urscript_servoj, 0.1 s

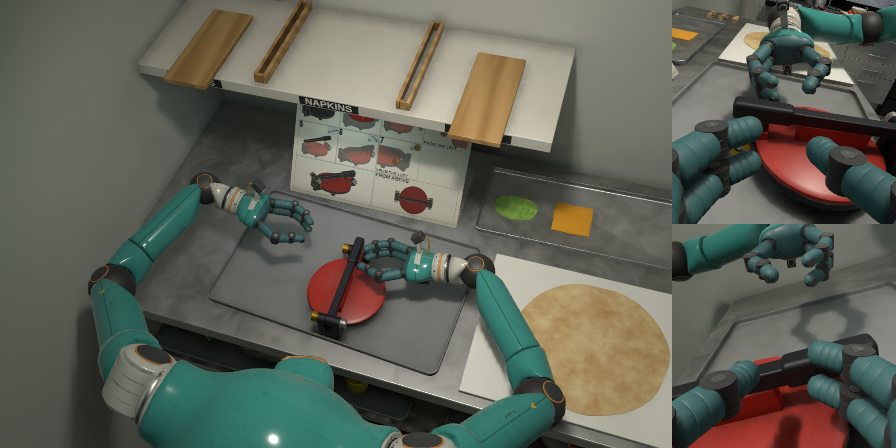R joints 57 40 -43 80 136 -56 24, 505 17 92, -7 99 -14, 97 3 -24, 28, tips 0 -23 145, 12 22 146, -12 22 146. L joints 52 56 -32 74 141 -76 16, 517 170 120, -4 -97 -23, -99 0 15, 26, tips 0 22 145, 12 -21 146, -12 -22 147. Torso joints 473. Base. Camera -347 -330 1374, 56 27 -78, 35 -93 -7
servoj([0.9925, 0.6927, -0.7442, 1.3911, 2.3725, -0.9715, 0.4133]) # right
rq_move(198) # right
set_thumb([0.000, -0.023, 0.145]) # right
set_index([0.012, 0.022, 0.146]) # right
set_middle([-0.012, 0.022, 0.146]) # right
servoj([0.9152, 0.9819, -0.5579, 1.2966, 2.4566, -1.3193, 0.2856]) # left
rq_move(202) # left
set_thumb([0.000, 0.022, 0.145]) # left
set_index([0.012, -0.021, 0.146]) # left
set_middle([-0.012, -0.022, 0.147]) # left
set_torso([0.473])
set_base([0.000, 0.000, 0.0000])

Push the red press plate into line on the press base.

servoj([0.9575, 0.7673, -0.7048, 1.4614, 2.3910, -0.9941, 0.4356]) # right
rq_move(165) # right
set_thumb([0.000, -0.031, 0.145]) # right
set_index([0.012, 0.030, 0.146]) # right
set_middle([-0.012, 0.031, 0.146]) # right
servoj([0.9150, 0.9822, -0.5578, 1.2974, 2.4565, -1.3188, 0.2859]) # left
rq_move(201) # left
set_middle([-0.012, -0.021, 0.147]) # left
set_base([0.000, 0.000, -0.0001])
